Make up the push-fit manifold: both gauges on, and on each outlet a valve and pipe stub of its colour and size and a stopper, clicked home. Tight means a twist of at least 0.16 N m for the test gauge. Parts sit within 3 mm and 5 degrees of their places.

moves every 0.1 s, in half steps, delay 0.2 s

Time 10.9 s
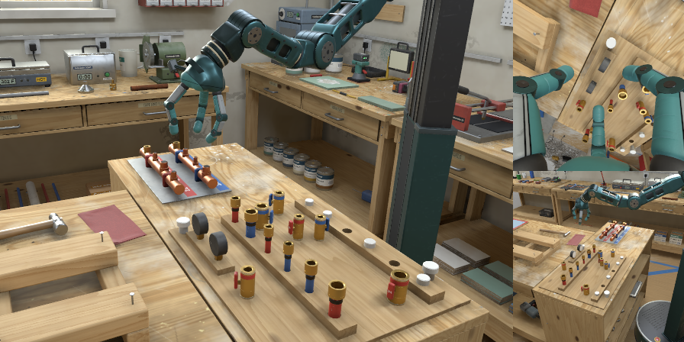C522 R473582506482598491587520545072t500455652i538522653m462522653e539546569

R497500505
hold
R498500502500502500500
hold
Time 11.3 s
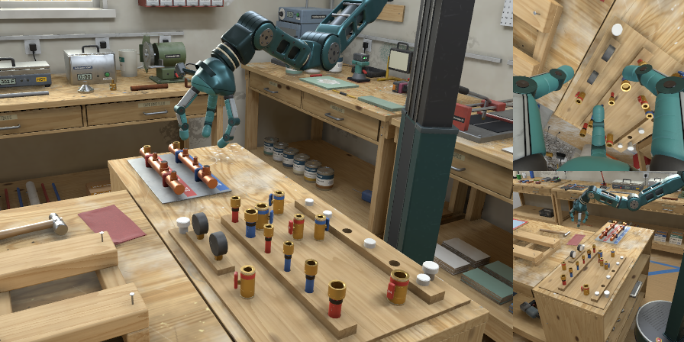C522 R477583501482598490585520549072t500455652i538522653m462522653e542546566

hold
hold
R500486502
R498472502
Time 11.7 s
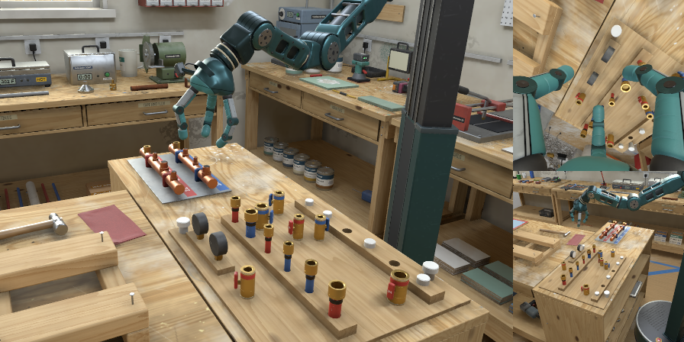C522 R476583502482598490586520548072t500455652i538522653m462522653e542546566

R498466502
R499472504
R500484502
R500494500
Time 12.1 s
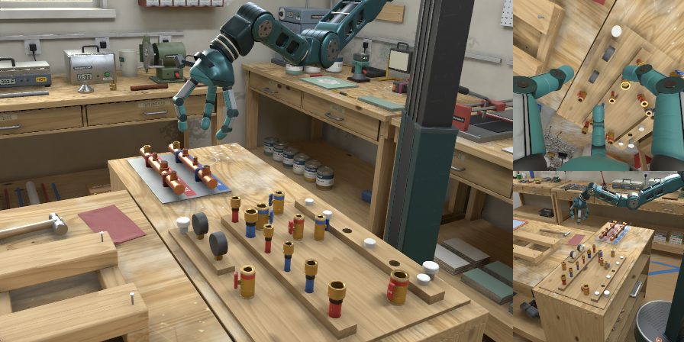C522 R476578502482598490585521548072t500455652i538522653m462522653e541544565

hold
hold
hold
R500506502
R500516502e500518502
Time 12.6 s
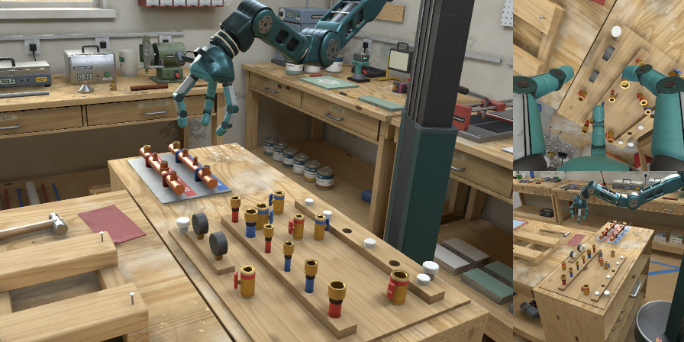C522 R476576502482598490585520548072t500455652i538522653m462522653e541544565

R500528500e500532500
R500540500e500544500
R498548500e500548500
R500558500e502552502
